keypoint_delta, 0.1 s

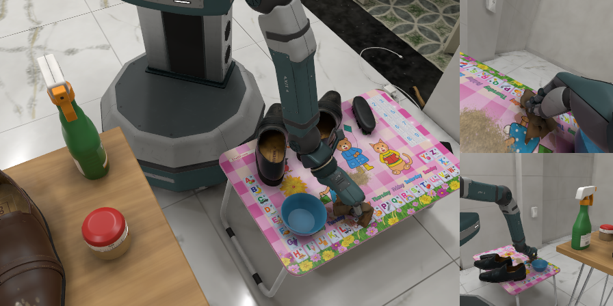R 322 900 501, 40 92 -2, 45 -21 -87, 0, tips 13 41 125, 25 45 124, 4 50 125. Camera 1202, 0 80 60, 100 0 0

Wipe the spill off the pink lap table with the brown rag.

R499498515487505499490505500t504523491i495491496m500493497
